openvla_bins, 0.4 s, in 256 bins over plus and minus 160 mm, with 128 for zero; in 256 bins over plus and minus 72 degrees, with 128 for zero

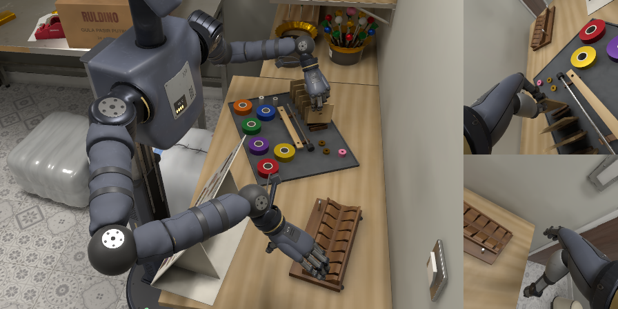R 157 256 1107, 4 72 69, 92 23 -30, 96, tips 15 -23 117, 21 117 118, 4 118 119, -12 118 115, -28 114 95. L 304 -174 1660, 21 68 71, -21 -67 71, 0, tips 14 -37 125, 23 -51 126, 6 -54 125, -10 -40 61, -21 -39 55. Base. Camera 1170, -4 -72 -69

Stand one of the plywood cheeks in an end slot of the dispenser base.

128 128 128 128 128 128 255 128 128 128 128 128 128 128 128 128 128 128 128 128 128 128 131 173 63 129 139 139 0 128 128 128 128 128 128 128 129 127 128 127 125 128 127 127 128 128 128
